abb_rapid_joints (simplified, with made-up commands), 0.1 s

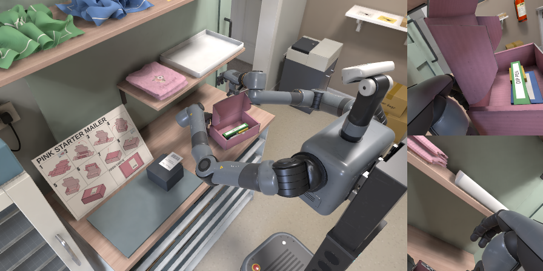R joints 56 33 -49 109 9 -89 68, 648 -26 1128, 41 -2 -91, 91 -5 41, 50, tips 16 13 124, 27 80 125, 6 80 124, -16 80 121. L joints 53 32 -43 66 98 -61 -38, 656 43 902, -16 -29 -94, -44 88 -19, 60, tips 17 -8 123, 27 -85 124, 6 -85 125, -16 -85 121. Torso joints 682. Base. Camera -167 750 1933, 55 -44 -71, -62 -78 0
T_ROB_R: MoveAbsJ [55.7,32.7,-49.0,108.7,9.4,-88.7,67.8], v10, fine, tool0;
T_ROB_R: g_MoveTo 50.5;
T_ROB_R: Set_thumb [16.4,13.1,123.9];
T_ROB_R: Set_index [26.6,80.2,124.6];
T_ROB_R: Set_middle [5.6,80.0,124.4];
T_ROB_R: Set_ring [-15.6,80.2,120.7];
T_ROB_L: MoveAbsJ [53.1,32.1,-43.1,65.6,98.0,-60.6,-37.7], v10, fine, tool0;
T_ROB_L: g_MoveTo 60.0;
T_ROB_L: Set_thumb [16.5,-8.5,123.2];
T_ROB_L: Set_index [27.0,-84.9,124.2];
T_ROB_L: Set_middle [5.6,-84.9,124.9];
T_ROB_L: Set_ring [-16.0,-84.7,120.9];
Set_torso [682.5];
Set_base [0.0,0.0,0.0];

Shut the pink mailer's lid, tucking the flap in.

T_ROB_R: MoveAbsJ [53.9,33.2,-50.2,111.7,7.8,-89.9,69.3], v150, fine, tool0;
T_ROB_R: g_MoveTo 50.8;
T_ROB_R: Set_thumb [16.5,13.2,124.0];
T_ROB_R: Set_index [26.4,80.0,124.6];
T_ROB_R: Set_middle [5.6,79.5,124.1];
T_ROB_R: Set_ring [-15.2,80.1,120.7];
T_ROB_L: MoveAbsJ [53.0,32.2,-43.1,65.8,98.0,-60.5,-37.7], v10, fine, tool0;
T_ROB_L: g_MoveTo 59.7;
T_ROB_L: Set_thumb [16.7,-8.6,123.2];
T_ROB_L: Set_index [27.0,-85.0,124.2];
T_ROB_L: Set_middle [5.6,-84.8,124.9];
T_ROB_L: Set_ring [-16.0,-84.9,120.9];
Set_base [-0.1,0.0,0.0];
